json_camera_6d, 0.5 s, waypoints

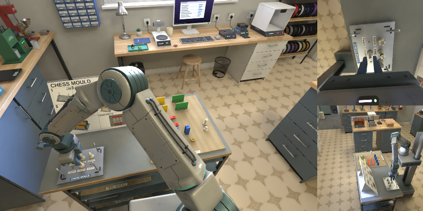R -363 248 703, 0 71 71, -21 -69 69, 17. Base. Camera 747, 0 -71 -71
{"arm": {"position": [-0.363, 0.248, 0.703], "rotation": [-0.978, 0.149, -0.143, -0.207, -0.693, 0.691], "gripper": 0.017}, "base": [0.000, 0.000, 0.000]}

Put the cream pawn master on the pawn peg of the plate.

{"arm": {"position": [-0.275, 0.194, 0.692], "rotation": [-0.999, 0.024, -0.024, -0.034, -0.704, 0.709], "gripper": 0.037}, "base": [0.000, 0.000, 0.001]}
